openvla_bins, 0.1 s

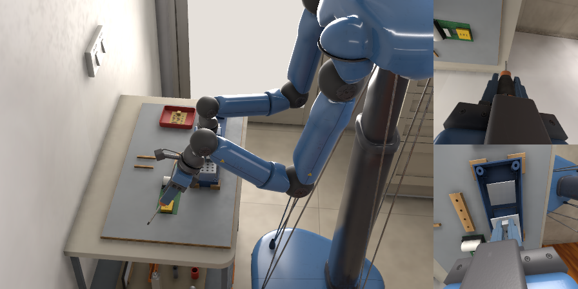R -31 45 2023, 0 74 67, 100 3 -2, 13. L -142 146 1658, -48 68 56, -12 58 -81, 33. Base. Camera 1468, 0 -74 -67

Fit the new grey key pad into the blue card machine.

127 132 133 128 129 128 0 128 128 128 128 128 128 0 128 128 128
